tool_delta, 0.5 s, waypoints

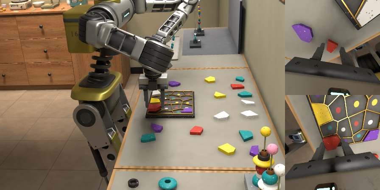R 9 614 1307, 0 100 0, 99 0 -12, 51. L 17 629 1588, -10 97 24, -92 0 -39, 50. Base. Camera 661, -3 40 92, 100 7 0

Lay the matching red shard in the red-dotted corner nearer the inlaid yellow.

R500499514500500500492 L504500511500500500500 B500500500
